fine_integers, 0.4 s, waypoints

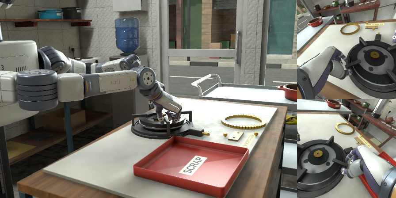R 570 286 76, -22 30 -93, 81 59 0, 15, tips 15 25 124, 15 68 125, 6 43 74, -10 40 66, -22 39 59. L 439 466 77, 22 -30 -93, -81 -59 0, 15, tips 15 -25 124, 15 -68 125, 6 -44 74, -10 -40 66, -22 -39 60. Base. Camera 996 -660 406, -46 86 -23, 89 46 -3
56957,28613,7557,-12682,-24845,-2401,1531,1479,2542,12443,1493,6810,12536,618,4335,7440,-969,4011,6613,-2158,3936,5923,43856,46619,7717,26116,-13271,4999,1534,1479,-2542,12443,1494,-6800,12536,617,-4352,7399,-968,-4004,6598,-2153,-3910,5953,0,0,0

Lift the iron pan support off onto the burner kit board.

56958,28583,7575,-12691,-24852,-2398,578,1487,3258,12448,1493,6310,12536,607,4335,7386,-973,4017,6562,-2060,3916,5956,43829,46598,7728,26120,-13272,4982,578,1487,-3258,12448,1497,-6210,12545,609,-4347,7404,-970,-4006,6605,-2136,-3910,5963,0,0,0
